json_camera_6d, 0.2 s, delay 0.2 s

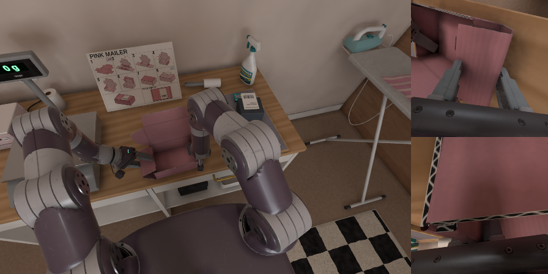R -48 37 965, -14 -6 99, -95 28 -12, 15. L -264 106 869, 63 23 74, -71 55 44, 54. Base. Camera 1678, 1 -54 -84
{"right": {"position": [-0.048, 0.037, 0.965], "rotation": [0.267, 0.959, 0.093, -0.953, 0.278, -0.124], "gripper": 0.015}, "left": {"position": [-0.264, 0.106, 0.869], "rotation": [0.306, 0.803, -0.511, -0.710, 0.550, 0.440], "gripper": 0.054}, "base": [0.000, 0.000, 0.000]}

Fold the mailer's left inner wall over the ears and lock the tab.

{"right": {"position": [-0.048, 0.038, 0.967], "rotation": [0.269, 0.957, 0.105, -0.954, 0.280, -0.109], "gripper": 0.012}, "left": {"position": [-0.231, 0.093, 0.869], "rotation": [0.304, 0.804, -0.511, -0.802, 0.505, 0.318], "gripper": 0.054}, "base": [0.000, 0.000, 0.000]}
